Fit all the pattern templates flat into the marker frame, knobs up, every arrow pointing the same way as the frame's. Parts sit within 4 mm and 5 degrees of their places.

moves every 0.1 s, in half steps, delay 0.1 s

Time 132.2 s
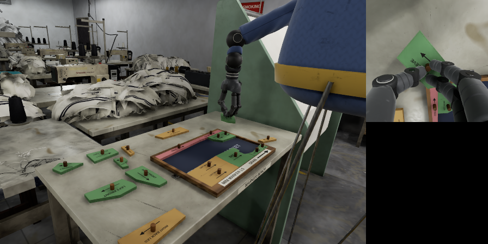C519 R562580528500600501561500421001t500487676i515514679m485508677e654438529

R500496416498536500500
R502496416498536500500
R502498416498536500500
R502498416500538500500
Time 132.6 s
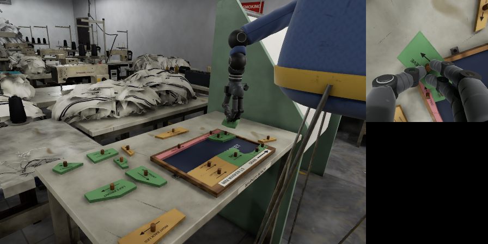C519 R562580511500600501538500407001t500487676i515514679m485508677e653439530

R504498414500538500500
R502498416498536500500e484508505
R502502418498536500500e477508506
R501508424500534500500
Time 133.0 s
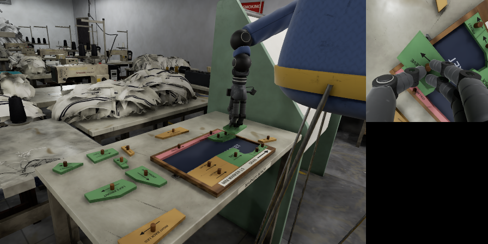C519 R562581493500600500511500401001t500487676i515514679m485508677e649442530

R502522444500524500500
R500534468498512500500
R501534486498506500500
R500522494
